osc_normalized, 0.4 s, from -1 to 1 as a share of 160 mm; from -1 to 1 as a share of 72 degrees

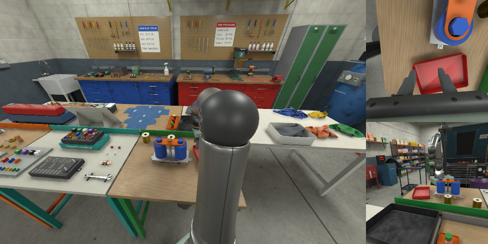R 397 -244 210, -1 0 -100, 89 -45 0, 46. Base. Camera 7 101 694, 70 -46 -55, -54 -84 0

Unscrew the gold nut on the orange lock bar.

[0.487, 0.343, 0.081, 0.004, 0.002, -0.554, 0.17, 0.000, 0.000, 0.000]
